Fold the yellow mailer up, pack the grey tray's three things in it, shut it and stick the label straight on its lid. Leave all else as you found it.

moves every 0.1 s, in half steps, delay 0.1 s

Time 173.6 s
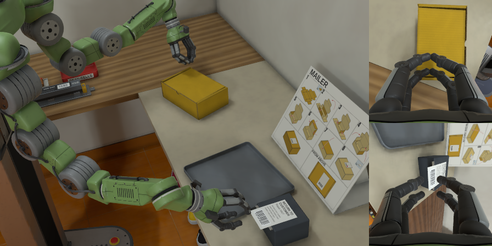C536 R510750493575562524559421519026t518480646i518521647m482521646r482479646e398726516 L476742703529588463421500438000t519506646i518493646m482492646r482505646e402698675

L497498499
hold
Re500486500
R507506500
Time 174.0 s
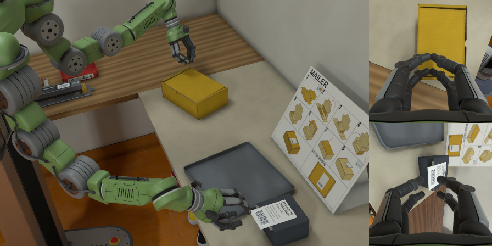C536 R510750493575562524559421519026t518480646i518521647m482521646r482479646e398725516 L476742703529588463421500438000t519506646i518493646m482492646r482505646e402697675

R521518503
R532530505500498500500
R537526505
R537528505
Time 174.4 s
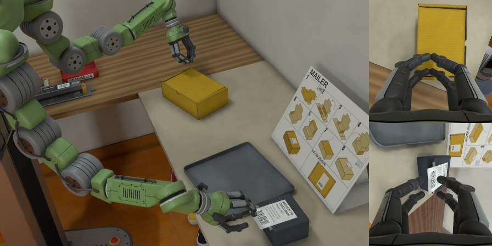C536 R517755494575562525558421519026t518480646i518521647m482521646r482479646e402723515 L476742703529588463421500438000t519506646i518493646m482492646r482505646e402697675

R535528506 Lm500504498
R524518504
R508506502
R499500498500500500500 Lm500504499
